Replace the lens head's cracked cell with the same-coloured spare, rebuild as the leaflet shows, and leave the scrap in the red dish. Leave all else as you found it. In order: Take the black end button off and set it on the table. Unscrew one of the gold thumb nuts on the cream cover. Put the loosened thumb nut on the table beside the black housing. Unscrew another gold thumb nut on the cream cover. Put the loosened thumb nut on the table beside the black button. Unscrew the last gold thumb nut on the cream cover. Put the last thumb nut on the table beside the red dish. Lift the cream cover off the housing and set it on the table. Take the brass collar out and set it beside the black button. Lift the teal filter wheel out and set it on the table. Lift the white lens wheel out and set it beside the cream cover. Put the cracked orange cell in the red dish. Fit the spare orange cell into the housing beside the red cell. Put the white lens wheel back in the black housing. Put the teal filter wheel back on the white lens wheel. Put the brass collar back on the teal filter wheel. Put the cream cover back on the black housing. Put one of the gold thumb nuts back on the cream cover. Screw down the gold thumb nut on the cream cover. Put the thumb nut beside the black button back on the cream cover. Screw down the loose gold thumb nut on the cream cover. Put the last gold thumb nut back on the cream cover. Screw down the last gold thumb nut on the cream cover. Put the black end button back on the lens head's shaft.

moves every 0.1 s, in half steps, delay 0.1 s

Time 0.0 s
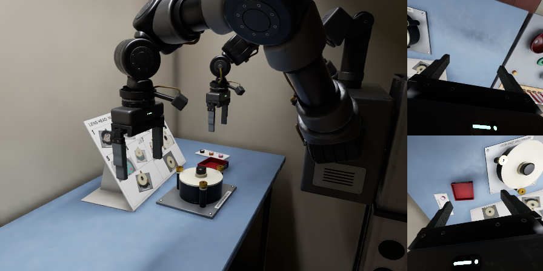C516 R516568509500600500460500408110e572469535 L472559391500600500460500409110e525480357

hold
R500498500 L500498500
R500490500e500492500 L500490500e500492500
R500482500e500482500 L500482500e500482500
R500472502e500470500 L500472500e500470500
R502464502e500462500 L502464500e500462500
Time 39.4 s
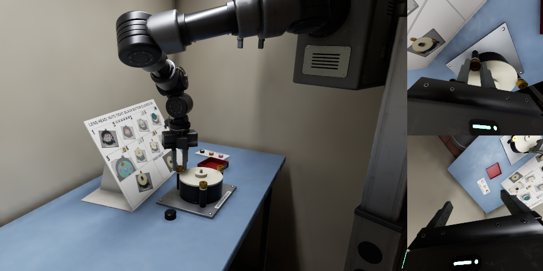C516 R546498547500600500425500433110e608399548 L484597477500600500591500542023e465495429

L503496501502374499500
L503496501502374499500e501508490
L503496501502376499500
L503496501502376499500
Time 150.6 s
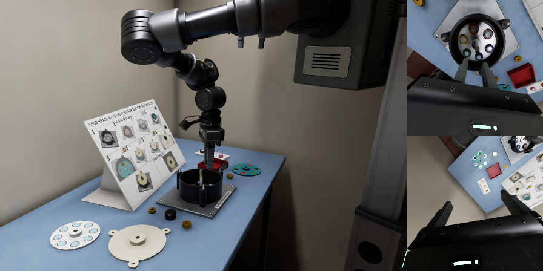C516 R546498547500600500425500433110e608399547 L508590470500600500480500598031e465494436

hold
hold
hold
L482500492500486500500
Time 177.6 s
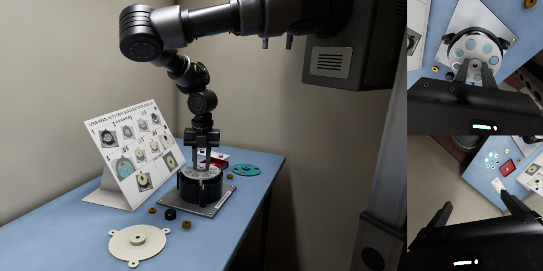C516 R572498552500600500413500450110e633399540 L502593469500600500600500496029e466491431

hold
L500518500
L500538500
L500556500
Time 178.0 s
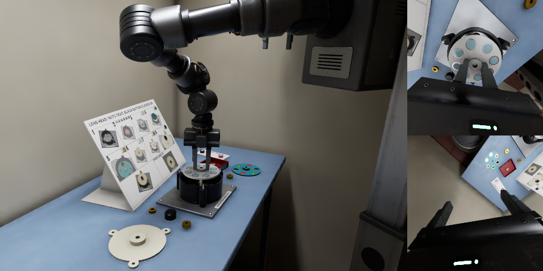C516 R573498552500600500413500450110e633399540 L502593469500600500600500496029e466492431

L500560500
L502550499
L502534499
L500516500
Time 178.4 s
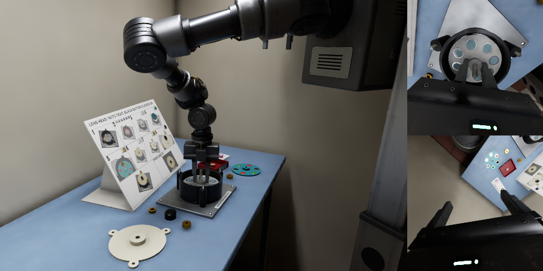C516 R572498552500600500413500450110e633399540 L502605469500600500600500496029e468498433

hold
hold
hold
L500500500500500500512
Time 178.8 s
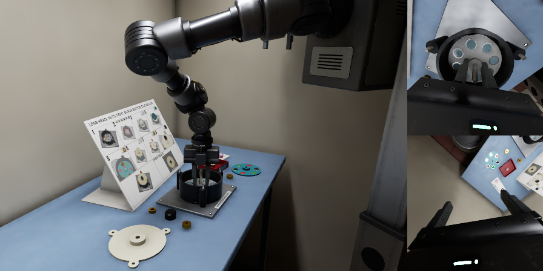C516 R573498552500600500413500450110e633399540 L502607469500600500600500496029e468499433

hold
hold
hold
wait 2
L502482499
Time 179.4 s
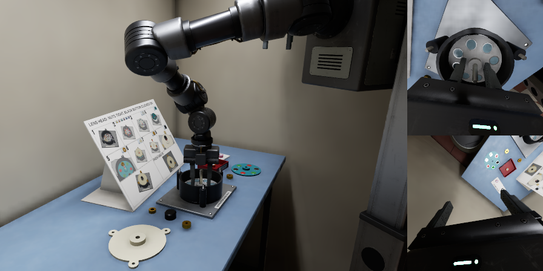C516 R573498552500600500413500450110e633399540 L502607469500600500600500496041e468499433

L502462499
L503438503
L508430509
L524446532e495476544
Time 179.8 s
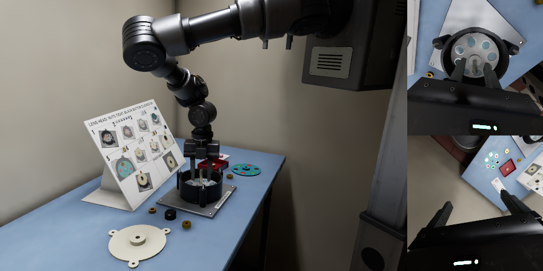C516 R572498552500600500413500450110e633399540 L502598470500600500600500496041e467494432

L544472555498500501506
L561494582
L576504598
L583508608
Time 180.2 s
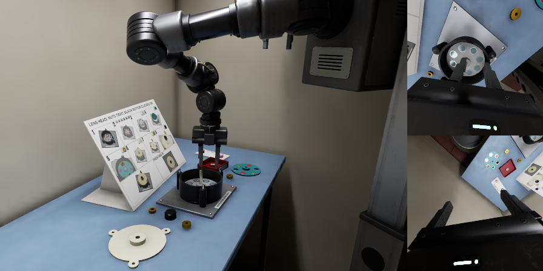C516 R573498552500600500413500450110e633399540 L510593479499600500600501496041e468495446

L586508608e556520649
L585508606
L585506606
L585508606502500499500
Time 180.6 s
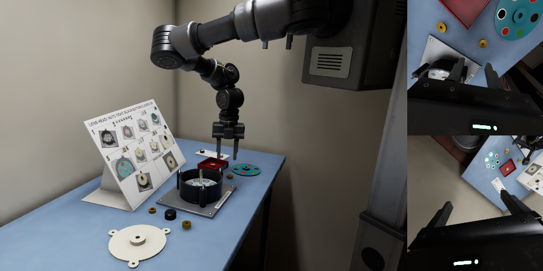C516 R573498552500600500413500450110e633399540 L526595501499600499600501496047e478499476

L582510603
L569526588
L553540568
L530546538
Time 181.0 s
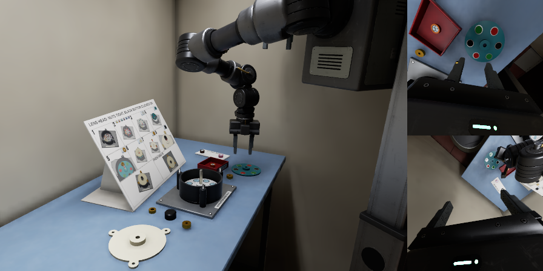C516 R573498552500600500413500450110e633399540 L543598521500600500600500497047e494503496

L512540514
L501526502
hold
hold
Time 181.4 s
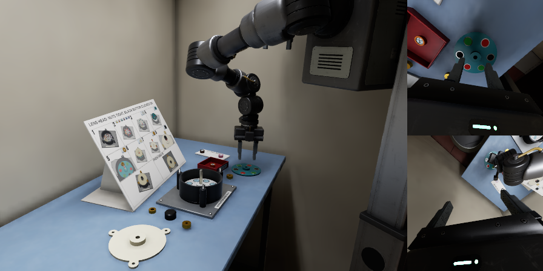C516 R572498552500600500413500450110e633399540 L547606526500600500600500496047e500509499

hold
hold
hold
hold
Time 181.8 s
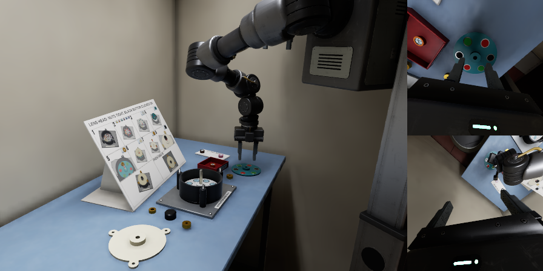C516 R573498552500600500413500450110e633399540 L547606526500600500600500496047e500509499

hold
hold
L498522501
L500542503
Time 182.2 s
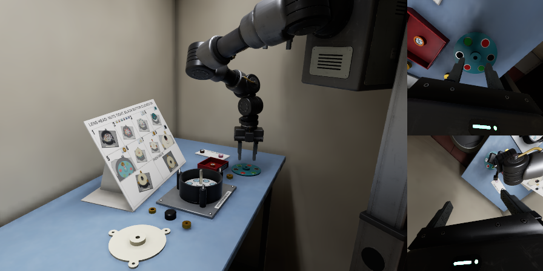C516 R573498552500600500413500450110e633399540 L547606526500600500600500496047e500509499

L501550502e516524500
L500540500
L500522500
hold
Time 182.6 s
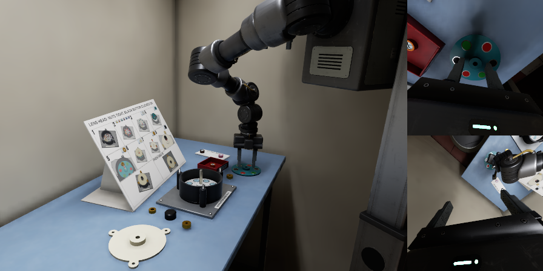C516 R573498552500600500413500450110e633399540 L547614526500600500600500496047e502513498

hold
L500500500500500500460
L500500500500500500460
L500500500500500500460
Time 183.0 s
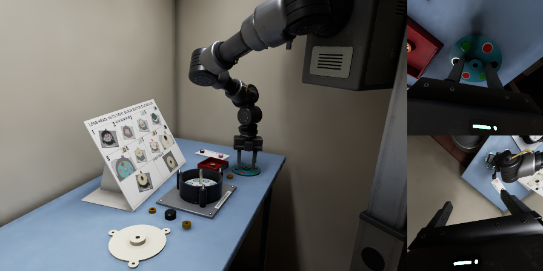C516 R573498552500600500413500450110e633399540 L547615526500600500600500496047e503514498

L502500499500500500460
L500500500500500500470
hold
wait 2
L499480498
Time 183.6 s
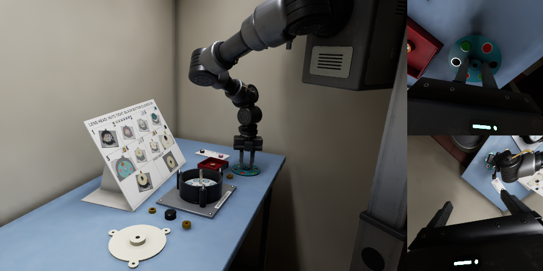C516 R573498552500600500413500450110e633399540 L547615526500600500600500496029e503514498

L497458497
L490432488
L478418471
L456420443
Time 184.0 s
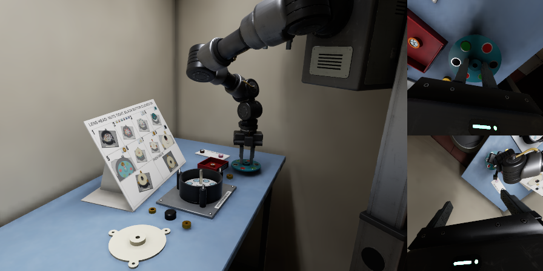C516 R573498552500600500413500450110e633399540 L546608525500600500600500496029e500510498

L436436415
L419456395
L413470388
L411476386
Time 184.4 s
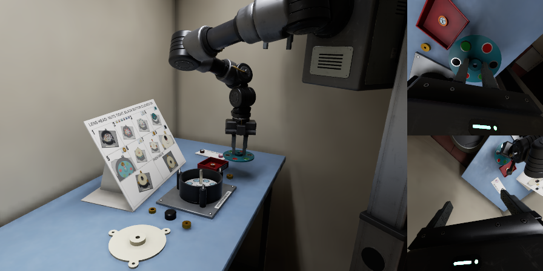C516 R573498552500600500413500450110e633399540 L535594511500600501600500496029e485500486

L414476387e430464368
L414476387
L416476388
L423480400
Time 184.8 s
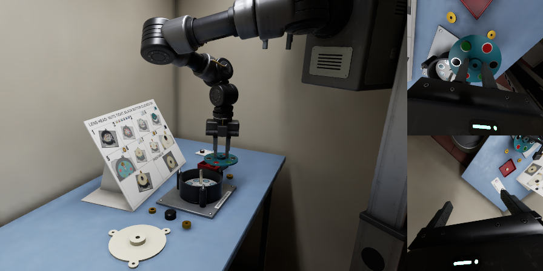C516 R572498552500600500413500450110e633399540 L517589488500600500600500496029e470494459

L432486414
L455506441
L476522468
L491528489
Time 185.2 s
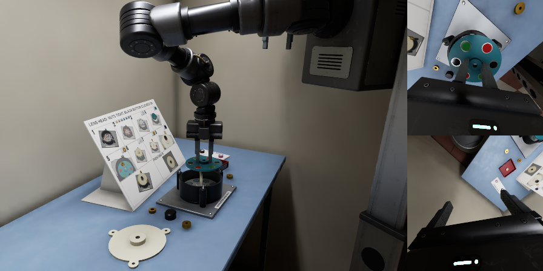C516 R572498552500600500413500450110e633399540 L503587470500600500600500496029e466489432

L497524500
L500514500
hold
hold
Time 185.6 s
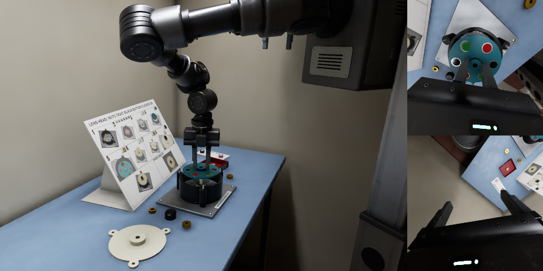C516 R573498553500600500413500450110e633399540 L502592469500600500600500496029e466491430

hold
hold
L500514500
L500530500
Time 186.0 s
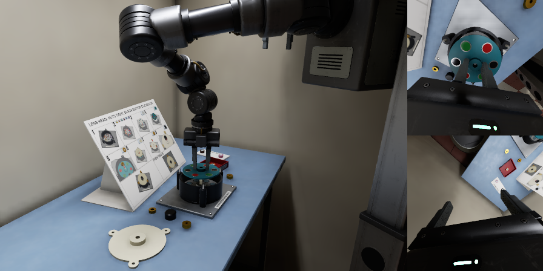C516 R573498552500600500413500450110e633399540 L502592469500600500600500496029e466492430

L500542500
L500546500
L500538500
L500526500e502508512
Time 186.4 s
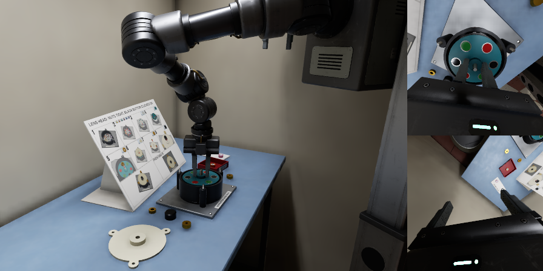C516 R573498552500600500413500450110e633399540 L502600469500600500600500496029e467496431

Le501502507
L500502500
hold
hold
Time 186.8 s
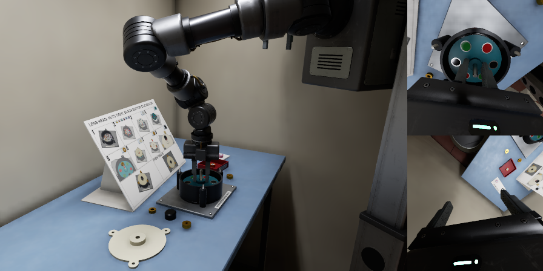C516 R573498552500600500413500450110e633399540 L502603469500600500600500496029e467497432

L502500499500500500512
hold
hold
hold
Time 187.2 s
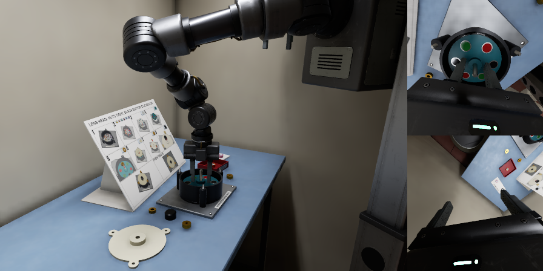C516 R573498552500600500413500450110e633399540 L502603469500600500600500496041e467497432

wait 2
L500482500
L500462500
L495438497
L488426492
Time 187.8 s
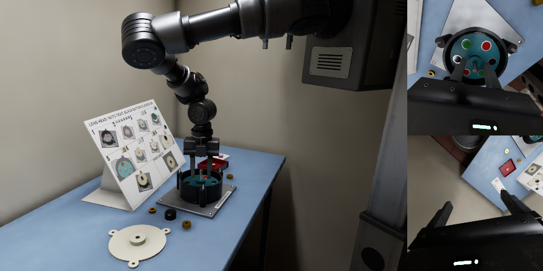C516 R572498552500600500413500450110e633399540 L502598469500600500600500496041e467495431

L468440477
L445470460498500501497
L422508443
L408534431
